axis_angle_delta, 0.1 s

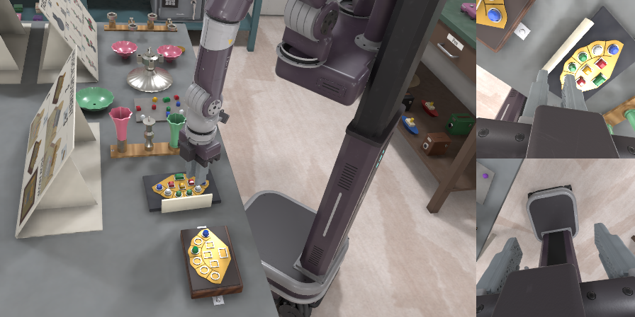R 342 -68 334, 0 0 -100, 0 -100 0, 94. L 133 515 121, 0 1 -100, 98 -22 -1, 21. Base. Camera -296 1208 906, 32 -68 -66, -84 -52 13

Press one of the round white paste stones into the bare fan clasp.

right position: 0.0 0.0 0.0; rotation: 0.99 -0.13 0.05 0.1
left position: 4.4 -3.5 1.2; rotation: -0.33 -0.29 -0.90 1.7
base: 0.0 0.0 0.0
